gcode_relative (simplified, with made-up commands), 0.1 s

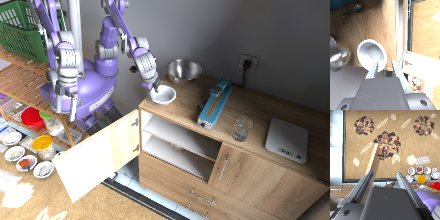R 138 -369 971, -4 -34 -94, -99 11 0, 70. L 385 -57 951, 0 36 -93, 0 -93 -36, 39. Camera 780 -811 1673, -29 66 -69, 89 45 5

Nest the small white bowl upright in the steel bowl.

T2 G91 G1 X0.0 Y1.6 Z-4.1
